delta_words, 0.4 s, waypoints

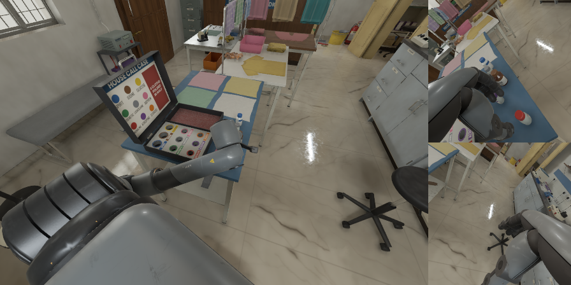R 402 268 37, 0 100 -1, 58 1 81, 96, tips 17 -13 122, 29 106 123, 6 107 125, -18 107 121. L 80 509 402, 1 100 -1, -31 0 -95, 50, tips 17 -14 123, 27 -80 124, 6 -80 124, -13 -40 67. Base. Head 35 49. Camera 637, 0 75 66, 100 0 0

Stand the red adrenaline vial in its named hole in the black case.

R right 0 L right 2 down 20 close 8t500497500i500503500m500503500r500500500 B500500500
